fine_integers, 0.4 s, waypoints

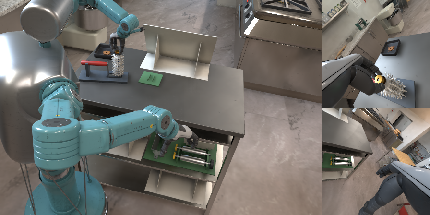R 386 -442 197, 0 0 -100, 100 0 0, 96, tips 15 -12 123, 21 106 124, 4 106 125. L 444 280 179, 0 0 -100, 34 -94 0, 20, tips 15 -29 125, 24 -65 126, 6 -64 126. Base. Camera 2 -919 904, 40 64 -66, 88 -46 9
38586,-44195,19709,22205,22217,-1,9600,1502,-1200,12308,2122,10562,12425,404,10632,12533,44396,28004,17866,-30896,-5448,-7,2011,1494,-2914,12460,2372,-6462,12567,603,-6388,12591,0,0,0

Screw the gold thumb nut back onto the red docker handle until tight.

38595,-44202,19694,22206,22220,-2,9600,1500,-1198,12309,2123,10560,12426,403,10630,12534,44409,27998,17817,-31314,-2046,-14,318,1595,-3911,12153,2279,-5911,12413,603,-5890,12383,-22,7,1
